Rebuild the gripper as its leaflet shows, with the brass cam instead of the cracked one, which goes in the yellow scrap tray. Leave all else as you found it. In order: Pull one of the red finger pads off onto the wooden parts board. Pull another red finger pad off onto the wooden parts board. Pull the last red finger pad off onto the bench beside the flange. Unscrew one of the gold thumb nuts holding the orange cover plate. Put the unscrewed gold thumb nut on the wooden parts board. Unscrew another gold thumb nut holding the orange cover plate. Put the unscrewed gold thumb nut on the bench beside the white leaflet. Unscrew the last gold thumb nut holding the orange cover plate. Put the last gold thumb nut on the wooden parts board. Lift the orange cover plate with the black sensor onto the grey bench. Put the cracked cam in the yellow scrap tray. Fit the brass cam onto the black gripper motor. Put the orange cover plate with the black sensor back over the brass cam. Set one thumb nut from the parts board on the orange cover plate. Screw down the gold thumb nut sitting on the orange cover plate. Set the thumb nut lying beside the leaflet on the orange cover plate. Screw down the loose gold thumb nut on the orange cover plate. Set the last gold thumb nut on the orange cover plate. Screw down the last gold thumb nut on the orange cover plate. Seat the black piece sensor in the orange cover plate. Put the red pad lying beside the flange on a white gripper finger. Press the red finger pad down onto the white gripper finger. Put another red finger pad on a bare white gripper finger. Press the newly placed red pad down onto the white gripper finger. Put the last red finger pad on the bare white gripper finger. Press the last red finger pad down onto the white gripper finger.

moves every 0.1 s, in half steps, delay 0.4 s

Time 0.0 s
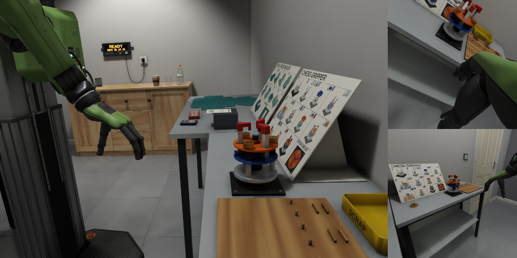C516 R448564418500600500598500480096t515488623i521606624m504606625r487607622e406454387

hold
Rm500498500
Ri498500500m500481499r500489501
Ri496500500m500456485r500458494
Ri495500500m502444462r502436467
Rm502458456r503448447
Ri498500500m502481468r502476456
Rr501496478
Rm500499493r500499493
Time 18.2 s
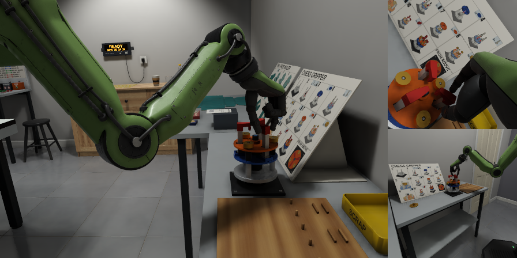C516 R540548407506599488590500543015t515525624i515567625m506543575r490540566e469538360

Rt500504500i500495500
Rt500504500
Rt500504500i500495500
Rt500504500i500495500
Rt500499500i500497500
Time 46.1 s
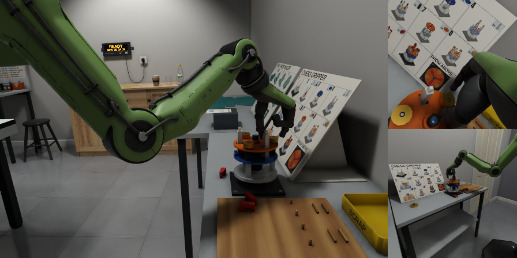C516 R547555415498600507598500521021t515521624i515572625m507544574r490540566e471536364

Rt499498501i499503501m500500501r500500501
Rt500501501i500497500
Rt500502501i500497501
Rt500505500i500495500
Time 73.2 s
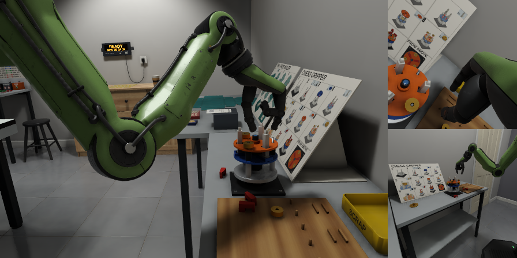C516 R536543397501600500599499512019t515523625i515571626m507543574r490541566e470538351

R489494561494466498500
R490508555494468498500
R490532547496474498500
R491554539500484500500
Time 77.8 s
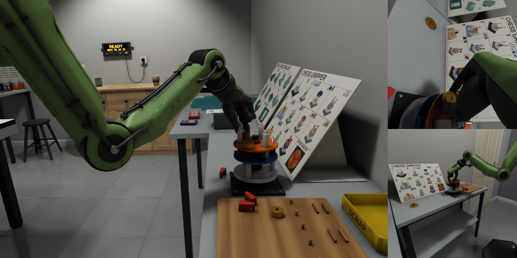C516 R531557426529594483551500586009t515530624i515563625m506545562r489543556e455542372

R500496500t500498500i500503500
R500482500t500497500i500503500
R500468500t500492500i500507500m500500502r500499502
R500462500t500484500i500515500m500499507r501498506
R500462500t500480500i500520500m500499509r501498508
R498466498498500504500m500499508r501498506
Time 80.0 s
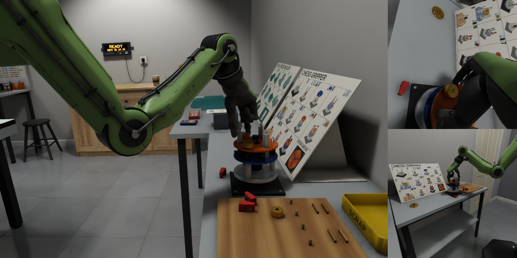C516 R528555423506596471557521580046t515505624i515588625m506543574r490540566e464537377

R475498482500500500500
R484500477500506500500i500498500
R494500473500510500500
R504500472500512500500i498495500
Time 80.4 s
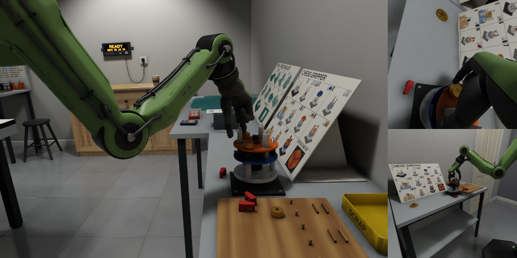C516 R525555422506596472555520581046t515505624i515589625m506543574r490540566e462538376

R514502473498514500500i497492500
R526502478498514500500i496491500
R537502485498514500500i496495500
R538500497i496502500
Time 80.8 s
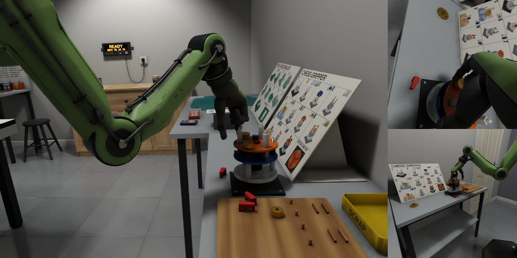C516 R521554418505596472558520579049t515505624i518594625m506543574r490540566e459540373

R531502512500502498500i495507500
R520502524500496498500i496511500
R512500529500492500500i498514500
R500500530500490500500i499515499
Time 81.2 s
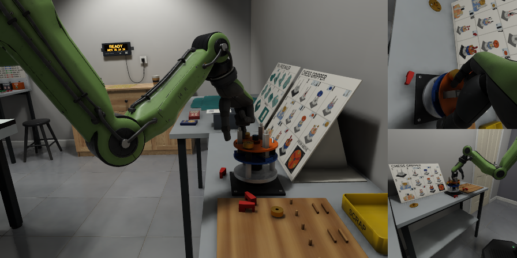C516 R525554415503596471564521574041t515505624i516578625m506543574r490540566e461540371

R488502529500488500500i500513499
R479502518500488500500i502506499
R475498506500490500500i502499500
R474500494i502495501
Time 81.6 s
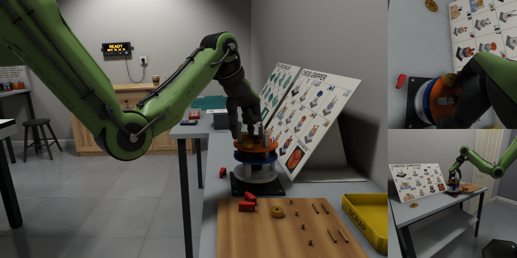C516 R529554419504596472561520577046t515505624i512589625m506543574r490540566e464538374

R477500486
R484500479500504500500i501494501
R490502473498508500500i501491501
R502502472498512502500i500490501
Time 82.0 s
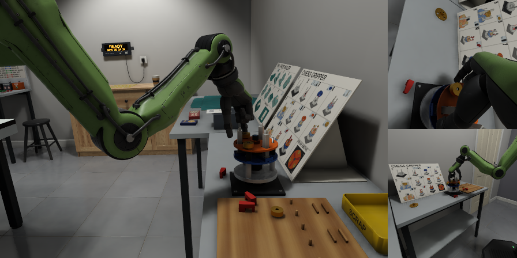C516 R525554421506596472555520581048t515505624i514593625m506543574r490540566e462538376

R514502473498514502500i498488501
R528500478500514500500i496490500
R535500487500512498500
R534500503i496503499
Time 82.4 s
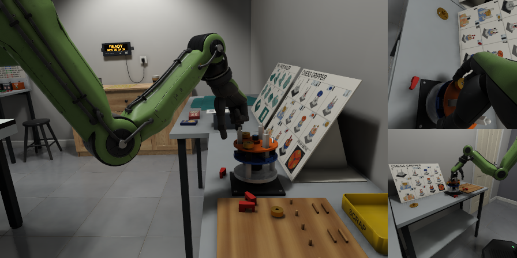C516 R521554418505596472558520579048t515505624i519593625m506543574r490540566e459540373

R527502514i497507500
R520500524500498500500i498511500
R512502527500492500500i499514500
R502502530500488500500i500516499
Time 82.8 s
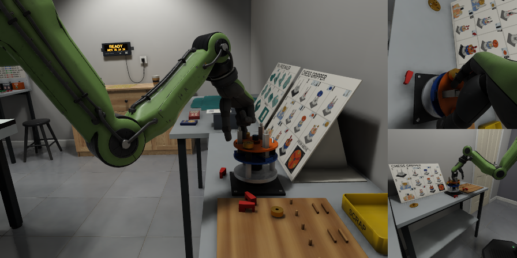C516 R525554415503596471564520574040t515505624i516578625m506543574r490540566e461540371

R488502529500486500500i501516499
R476500522500488500500i502508499
R473500508500490500500i502501500
R474500494i501496501
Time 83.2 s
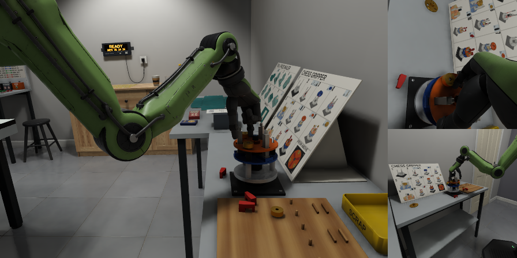C516 R529554418505596471562520576043t515505624i513583625m506543574r490540566e464538373

R479500484i501494501
R486500479500504500500
R492500475498510502500i500492501
R502500474500512502500i499493501
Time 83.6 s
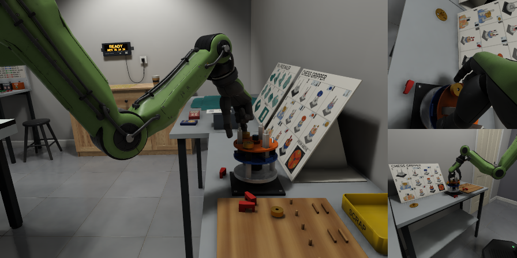C516 R525555422507596472555520581048t515505624i515594624m506543574r490540566e462538376

R514500473500514500500i497491501
R526502478500514500500i496493500
R535500489500512500500
R534500503i496504499
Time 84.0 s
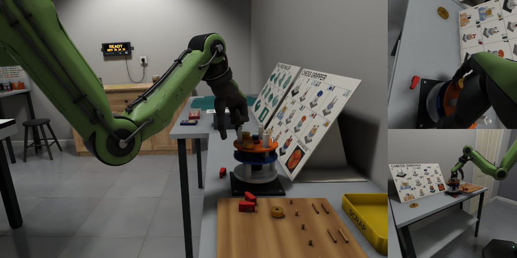C516 R521554418505596472558520579048t515505624i518593625m506543574r490540566e459540373

R531502514i497508499
R522502524500496500500i498512500
R512502529500492500500i499515500
R500502530500488500500i500517500
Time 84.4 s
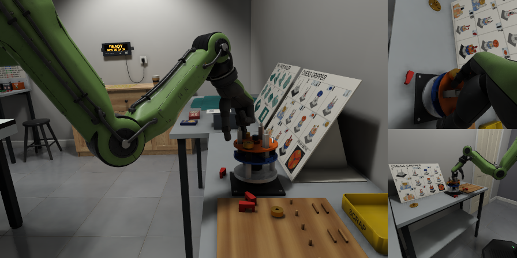C516 R525554415503596471564521574040t515505624i516578626m506543574r490540566e461540371

R486502529500488500500i501514499
R479500518500488500500i502506499
R475498506500490500500i502499500
R476500494i501495501
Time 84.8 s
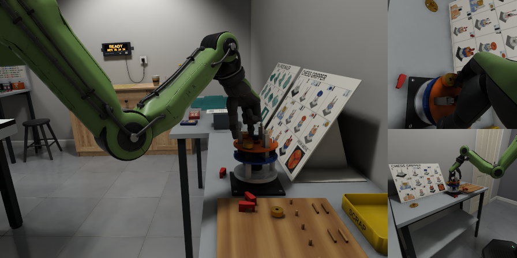C516 R529554418504596471562520576044t515505624i512586625m506543574r490540566e464538373

R479500484i501494501
R484500479500504500500i500494501
R490500473500508500500i500492501
R502500472500512500500i499492500
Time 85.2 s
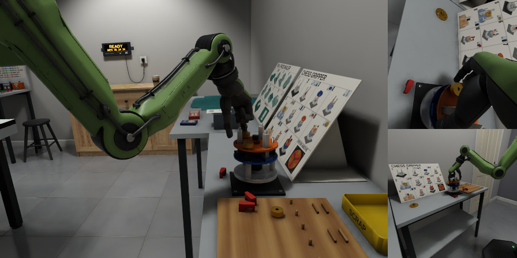C516 R525554422506596472555520581048t515505624i514594625m506543574r490540566e462538376

R516500473500514500500i498491500
R528502480500514500500i496492500
R535502489500512500500
R534502503i496505500
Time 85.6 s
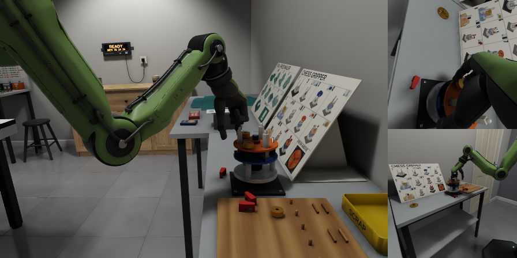C516 R521554418506596472558520579048t515505624i518593625m506543574r490540566e459540373

R529502514i497509500
R520500524500496500500i498513499
R514502529500492500500i499517499
R502502532500488500500i500519499
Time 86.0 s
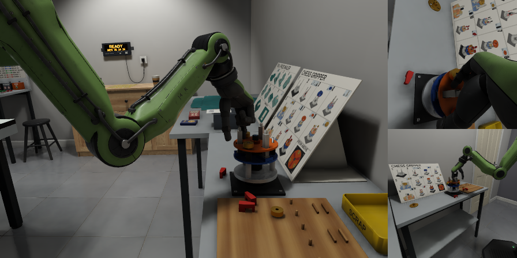C516 R525554415503596471564520574040t515505624i516577626m506543574r490540566e461540371

R490502531500488500500i501518499
R489500519500492500500
Ri501498501
Ri501493501
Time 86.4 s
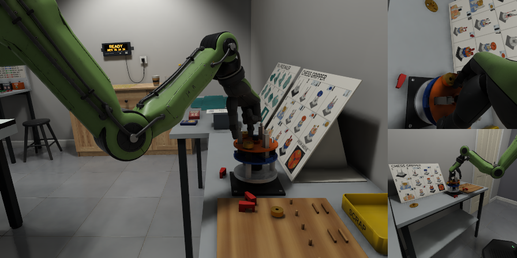C516 R529555419504596471561520577046t515505624i512589625m506543574r490540566e464538374

R500500498i501493501
hold
Ri500497500
R488500499500496500500i500497500
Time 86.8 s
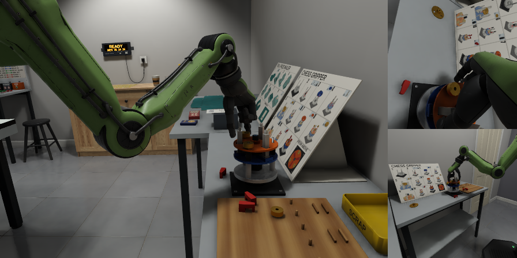C516 R527555422506596472558520579048t515505624i514594625m506543574r490540566e463538376

R480500498500492500500i500497500
R474500494i500496500
R477500486i500495501
R484500479500504500500i501493501
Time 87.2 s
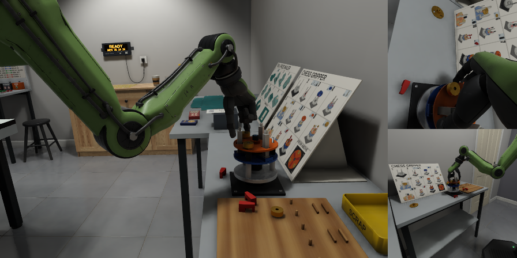C516 R527555422506596472558520579047t515505624i515590625m506543574r490540566e463538376

R490500473500508502500i501492501
R502500472498512502500i500491501
R514500473500514500500i498492500
R525500482500514498500
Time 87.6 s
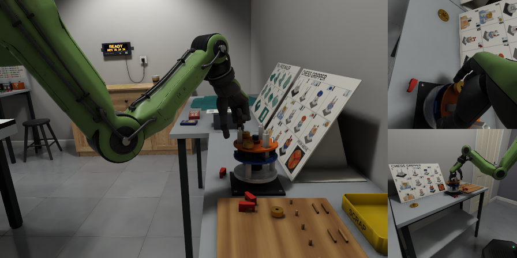C516 R523554420507596472555520581048t515505624i515593625m506543574r490540566e460539375

R531500492500512500500i497501499
R532500504i497506500
R529502514500500500500i497510500
R522502522500496498500i498514500
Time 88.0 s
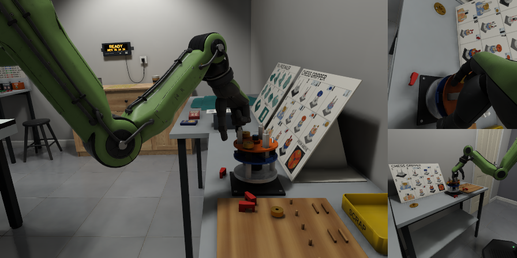C516 R523554415504596471562520576041t515505624i517579626m506543574r490540566e460540371

R514502529500492500500i499518500
R502504532500488500500i500521499
R489504533500488500500i501521499
R476502524500488500500i503512498
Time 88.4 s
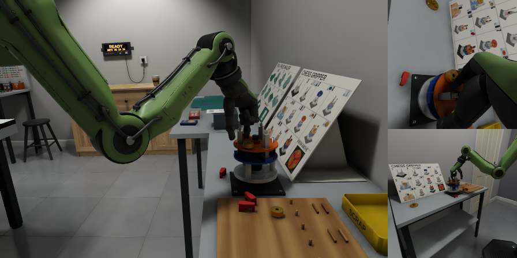C516 R527554416503596471563521575038t515505624i514574625m506543574r490540566e463539372

R473498506500490500500i502500500
R475498492i501493501
R479500484i500491501
R485500481500504500500i500494501
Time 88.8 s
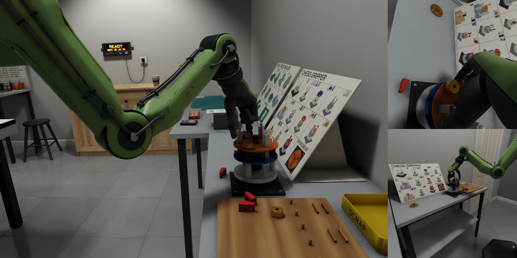C516 R528555422505596471558520579049t515505624i514595625m506543574r490540566e463538375

R492502475498508500500i499493501
R504500472500512500500i499494501
R514500473500514500500i497492501
R526502478500514500500i497492500
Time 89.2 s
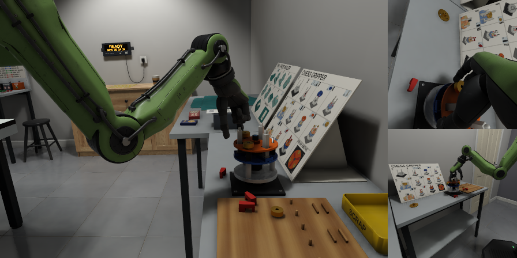C516 R522555420506596472556520581048t515505624i516593625m506543574r490540566e459540374

R535502487500512500500i495496499
R538502501500508500500i496503499
R533502513i495509499
R524502524500498500500i496514500
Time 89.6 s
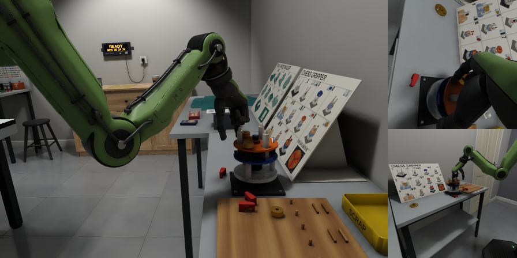C516 R522554416504596471561520576042t515505624i518581626m506543574r490540566e460540371

R514502529500492500500i498518500
R502502532500488500500i499521499
R487504533500486500500i500519498
R478500520500488500500i501509499
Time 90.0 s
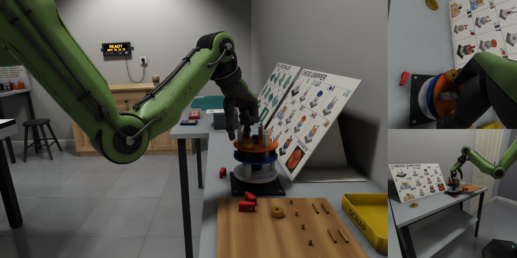C516 R528554416503596471564520574038t515505624i514574625m506543574r490540566e463539372

R474498502500490500500i502498501
R475500490i502493501
R479500484i501492501
R485500481500504500500i500494501
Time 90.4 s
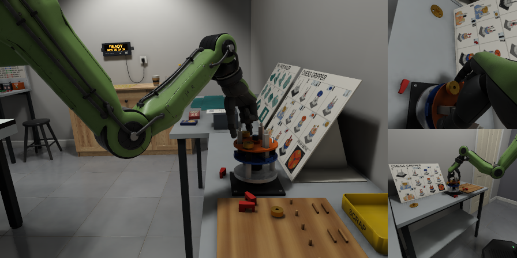C516 R527555422506596471557520579049t515505624i513595624m506543574r490540566e463538376

R492500475500510500500i500494501
R504500472500512500500
R516500475500514500500i498498500
R525500486500514500500
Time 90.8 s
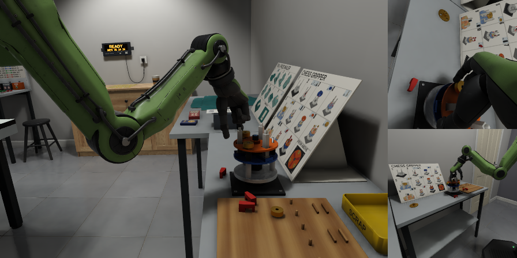C516 R522555420507596472555520581047t515505624i516592625m506543574r490540566e460539375

R530500496500512500500i498504499
R536502505500508500500i498508499
R535502511500506500500i499512499
R525502510i499515499
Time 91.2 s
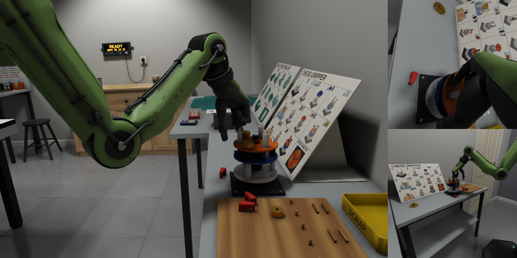C516 R523554415504596471562520576042t515505624i516580626m506543574r490540566e460540371

Ri501509499
Ri501501500
Ri501497501
hold
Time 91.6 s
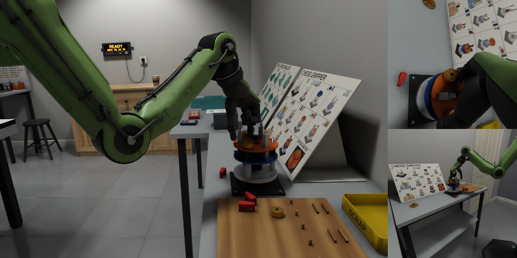C516 R529555416503596471565520573045t515505624i514588625m506543574r490540566e464538371

hold
hold
R500500500
R500500498
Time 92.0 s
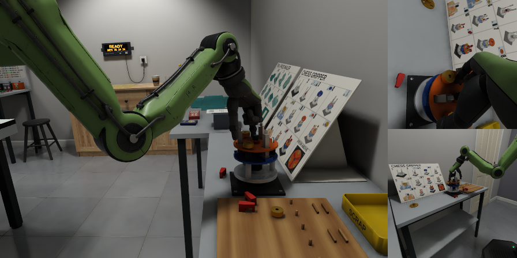C516 R529554416503596471565520573046t515505624i515590625m506543574r490540566e465538372

hold
hold
R500500502
R500492502t500508500i500492500
R500478500t500512500i500489500
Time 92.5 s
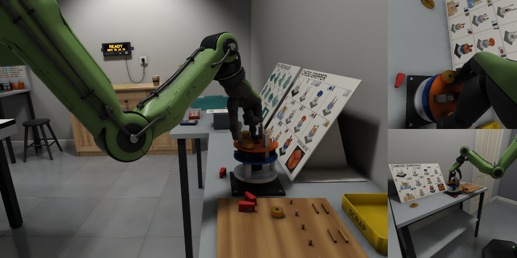C516 R529555416503596471566520573046t515505624i515589625m506543574r490540566e465538372

R500466500t500511500i500489500
R500464500500502500500t500510500i500488500
R502468506504506500500t500508500i500495500
R503478514510510499500t500502500i500494500
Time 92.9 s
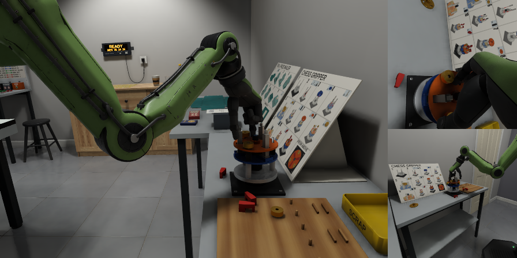C516 R529554416503596471566520573040t515509624i515585626m506543574r490540566e465538372

R504488524516514495500t500502500
R506494529523518494500t501502499i501494499
R506500531524520496500t501514497i502485496m500500498r500500498
R504504528524518496500t500503499i500496499m500500501r499500500
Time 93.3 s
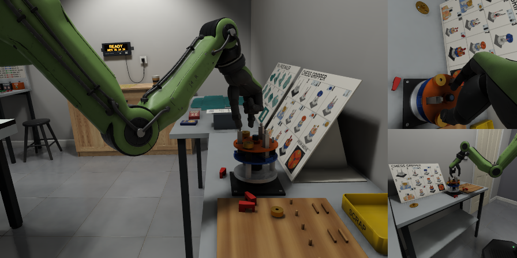C516 R530547417502596473568518571022t515521624i515573626m506543574r490540566e468536374

R502512522518514497500t501510498i501491498m500500498r500500498
R501520512510506499500t500494502i499508502m500500501r500500501
R502526504
R500528500i499508502
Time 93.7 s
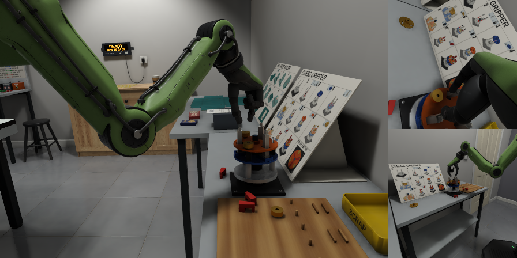C516 R531546423503599488577505564010t515528623i516563624m506543573r490540565e466537375

R500526500m500500501
R500522500
R500520500
R500516500
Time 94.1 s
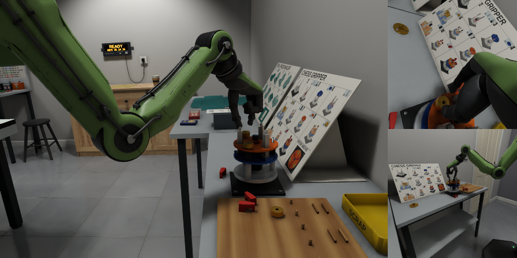C516 R531550426504600494580500560016t515525624i516568625m506543574r490540566e463538374

R500510500
R500504500
hold
hold
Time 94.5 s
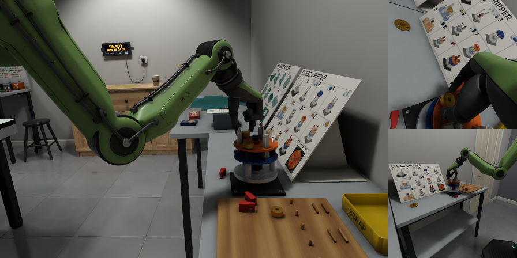C516 R531555426504600494580500561018t515523625i515570626m506543574r490540566e461540373

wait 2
Rt500507500i500494500
hold
Ri500494500
Rt500501500i500496500
R500500500t500505498i500494498
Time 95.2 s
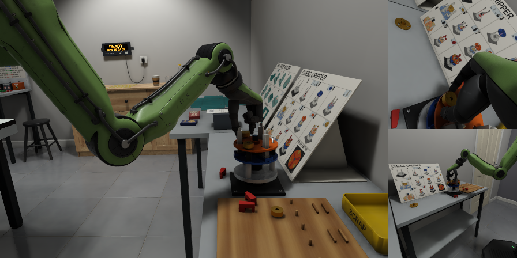C516 R531556426504600494580500561018t515523625i515570626m506543574r490540566e460540372

Rt500509497i501490497m500500497r500500497
Rt501514496i502488496
Rt501513497m500500497r500500497
Rm500500497r500500497
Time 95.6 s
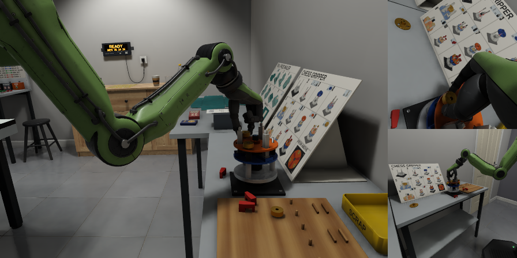C516 R531556426504600494580500561012t515527625i515565626m506543574r490540566e460540372

Rm500500497
R500496500t502508498i501493498m500500497r500500497
R500492500t502505499i500496499m500500497r500501497
R500488500m500500497
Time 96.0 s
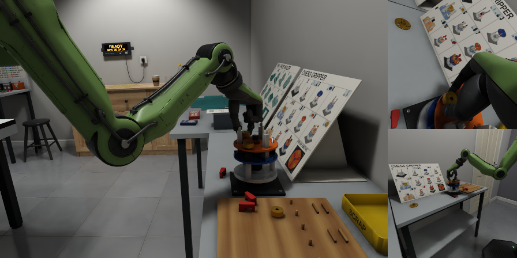C516 R531556426504600494580500561010t514529624i516564625m506543571r490540563e460540372

R500486500i500495499m500501498r500501499
R500484500
R500482500
R500484500
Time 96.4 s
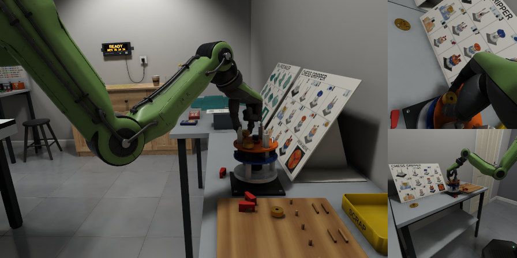C516 R531555426504600494580500561010t515528624i516565625m506544567r490541559e461540372

hold
hold
hold
R515500519500498500500
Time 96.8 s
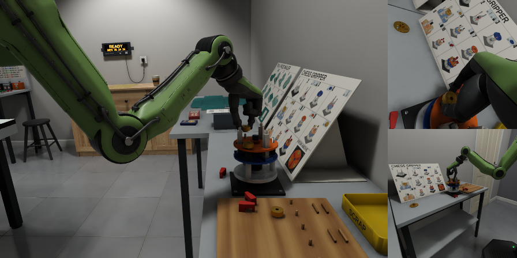C516 R532551426504600494580500561011t515528624i515565626m506544566r490542559e462539373

R531504542500494500500
R545522562500492500500
R553542572502490500500t500507498i501493498m500500501
R552554574502490500500t500508498i501492498m500500499
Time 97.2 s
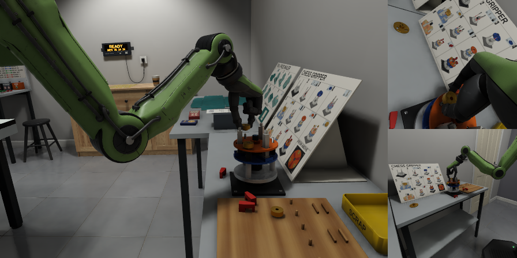C516 R533551427504600494579500561011t515528624i515565626m506544566r490542559e463538374

R551560572500490498500t500509498i501491498r500501499
R543574561500492498500t501510498i501490497m500500498r500501498
R536586551500494498500t502511498i502489497m500500498
R522588532t502512497i502488496
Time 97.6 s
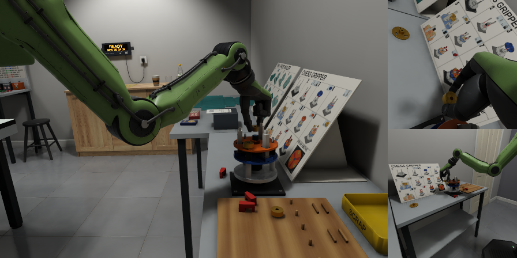C516 R542557439504600495576501565011t515529624i515565625m506544566r490542559e468533381

R511578515502500498500i502489497m500501499r500501499
R502562504
R500542502
R500526500
